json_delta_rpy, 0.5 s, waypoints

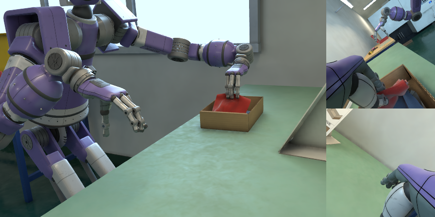R 474 -320 963, 26 0 -96, 96 0 26, 96, tips 15 -12 123, 21 104 125, 4 106 126, -13 107 122. L 510 297 895, 3 -42 -91, -7 90 -42, 0, tips 15 -36 125, 22 -51 126, 6 -52 125, -13 -47 122. Base. Camera 988 -957 1228, -51 82 -27, 86 51 -8

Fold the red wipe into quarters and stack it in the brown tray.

{"right": {"thumb": {"thumb_x": 0.0, "thumb_y": -0.3, "thumb_z": 0.6}, "index": {"index_x": 0.0, "index_y": 1.2, "index_z": -0.1}, "middle": {"middle_x": 0.1, "middle_y": 0.2, "middle_z": 0.0}, "ring": {"ring_x": 0.0, "ring_y": 0.2, "ring_z": 0.0}}, "left": {"position": {"x": -1.7, "y": 25.2, "z": -31.3}, "rotation": {"roll": 6.0, "pitch": 0.3, "yaw": 0.0}, "thumb": {"thumb_x": 4.5, "thumb_y": -36.4, "thumb_z": -18.7}, "index": {"index_x": -3.1, "index_y": 21.9, "index_z": -11.0}, "middle": {"middle_x": -1.2, "middle_y": 9.8, "middle_z": -5.6}, "ring": {"ring_x": 0.1, "ring_y": -0.7, "ring_z": -0.1}}, "base": {"forward": 0.0, "left": -0.1, "turn_left": 0.0}}
